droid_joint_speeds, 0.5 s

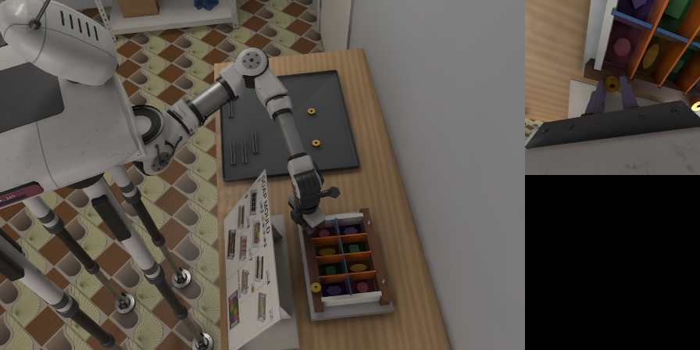R joints -22 102 105 119 87 71 -108, 588 -242 92, 0 0 -100, 22 -97 0, 26. Torso joints 683. Base. Camera 297 -845 1336, 16 55 -82, 93 -37 -7

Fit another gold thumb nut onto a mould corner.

[0.01, -0.01, 0.02, 0.00, 0.02, -0.01, 0.00, 0.82, 0.000, 0.000, 0.000, 0.000]
